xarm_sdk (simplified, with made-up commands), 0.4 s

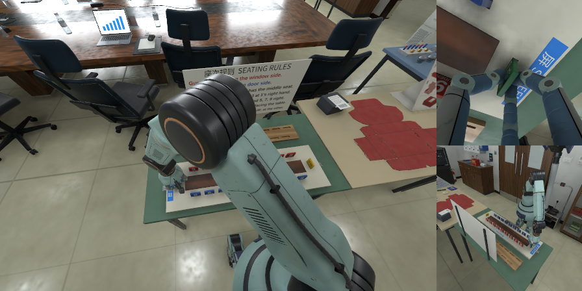R 310 376 23, 2 -1 -100, -7 100 -1, 2, tips 0 -13 145, 5 5 144, -5 5 144. Base. Camera 42 205 719, 55 -4 -83, -7 -100 0
arm.set_servo_cartesian([310.3, 376.4, 23.2, -179.5, 0.9, -175.7])
arm.set_gripper_position(15)
arm.move_thumb(0.0, -12.6, 145.3)
arm.move_index(5.5, 5.4, 143.6)
arm.move_middle(-5.0, 5.5, 143.9)
base.move(0.0, 0.0, 0.0)

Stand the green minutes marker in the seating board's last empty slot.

arm.set_servo_cartesian([310.3, 377.3, 21.2, -179.5, 0.9, -175.6])
arm.set_gripper_position(55)
arm.move_thumb(0.0, -17.4, 145.5)
arm.move_index(9.2, 7.4, 143.9)
arm.move_middle(-8.6, 7.5, 144.3)
base.move(0.1, 0.0, 0.0)
